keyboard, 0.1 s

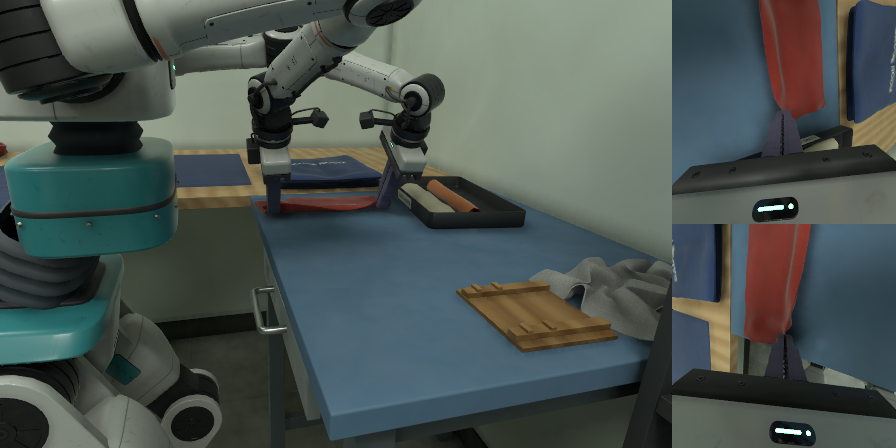R -119 243 856, -7 86 50, 22 50 -84, 3. L 107 244 915, -17 87 47, -21 -50 84, 2. Base. Camera 1087, 1 31 95, 100 -3 0

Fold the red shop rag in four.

R> z10 L> z15
